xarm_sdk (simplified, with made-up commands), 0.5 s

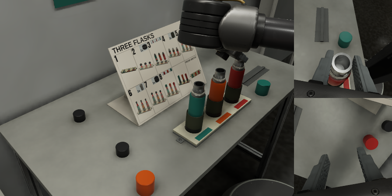R 438 -382 272, 0 0 -100, 99 14 0, 48. L 310 -123 210, -56 -55 -62, -70 71 0, 33. Base. Camera 434 860 687, 19 -79 -58, -97 -23 0
right.set_servo_cartesian([437.9, -382.0, 272.4, 179.7, -0.1, 97.8])
right.set_gripper_position(373)
left.set_servo_cartesian([310.4, -122.7, 210.4, 179.9, -51.6, -135.4])
left.set_gripper_position(257)
base.move(0.0, 0.0, 0.0)

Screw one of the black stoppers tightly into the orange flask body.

right.set_servo_cartesian([438.0, -382.0, 272.3, 179.7, -0.1, 97.9])
left.set_servo_cartesian([310.0, -122.7, 210.2, 179.9, -51.5, -135.4])
left.set_gripper_position(372)
base.move(0.2, 0.0, 0.0)
